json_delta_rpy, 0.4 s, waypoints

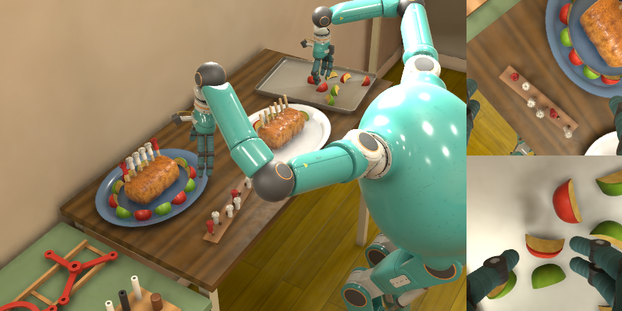R 483 -337 907, -1 -1 -100, 3 -100 1, 50, tips 0 -34 146, 12 33 147, -12 33 147. L 438 450 1090, 18 11 -98, 75 -66 7, 126, tips 0 75 145, 12 -74 147, -12 -74 147. Base. Camera -394 1415 2048, 47 -64 -61, -83 -56 -6

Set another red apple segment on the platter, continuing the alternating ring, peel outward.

{"right": {"position": {"x": 0.1, "y": -0.1, "z": -31.7}, "rotation": {"roll": 0.1, "pitch": 0.0, "yaw": 0.0}, "thumb": {"thumb_x": 0.0, "thumb_y": -0.3, "thumb_z": 0.0}, "index": {"index_x": 0.0, "index_y": 0.3, "index_z": 0.0}, "middle": {"middle_x": 0.0, "middle_y": -0.3, "middle_z": 0.7}}, "left": {"position": {"x": -0.3, "y": 0.2, "z": -0.1}}, "base": {"forward": -0.1, "left": -0.1, "turn_left": 0.0}}
